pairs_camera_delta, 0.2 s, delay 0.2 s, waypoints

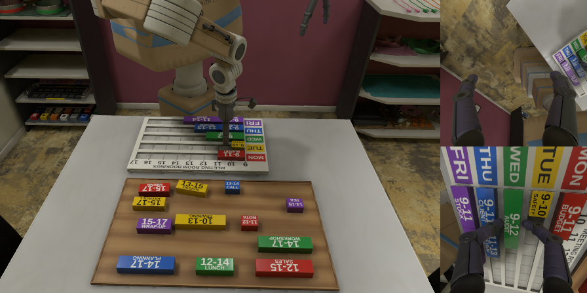R 18 -36 1039, 1 68 73, -2 73 -68, 32, tips 0 -26 146, 0 23 146. L 301 -386 1069, -1 78 63, -66 47 -59, 126, tips 0 75 146, 0 -74 147. Base. Camera 661, 0 -78 -63

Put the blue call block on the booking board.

R: position x=+0 y=+0 z=+0 rotation rx=-0.1 ry=+0.1 rz=-0.1 grip=+1 thumb thumb_x=+0 thumb_y=+0 thumb_z=+0 index index_x=+0 index_y=+1 index_z=+0 | L: position x=+0 y=+0 z=+0 rotation rx=+0.0 ry=+0.0 rz=-0.1 | base forward=+0 left=+0 turn_left=+0.0
